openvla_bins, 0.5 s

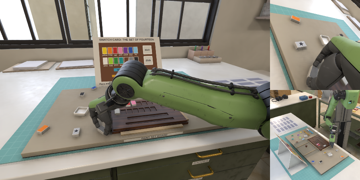R -107 122 428, -5 89 45, -76 -32 56, 17, tips 15 25 124, 15 70 125, 6 43 74, -10 40 66. Camera 337, 1 -90 -44

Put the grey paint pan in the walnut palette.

128 128 128 128 128 128 0 129 139 126 129 117 126 128 128 126 128 128 126
